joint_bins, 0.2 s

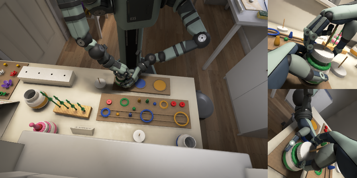R joints 148 19 -7 130 -26 -9 -78, 395 -162 840, 1 2 -100, 39 92 2, 49, tips 13 5 104, 20 68 105, 5 67 105, -9 36 47. L joints 72 20 61 111 -28 30 -36, 393 -162 802, -16 -94 -31, -99 17 0, 66, tips 14 -1 105, 18 -78 107, 4 -80 105, -10 -79 102. Torso joints 621. Base. Camera 820 -210 1478, -45 13 -88, 23 97 2

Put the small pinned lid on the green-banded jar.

127 128 128 126 127 124 124 155 128 128 128 128 128 128 128 128 128 128 128 128 128 128 128 128 128 128 128 160 128 128 128 128 128 128 128 128 128 128 128 128 128 128 128 128
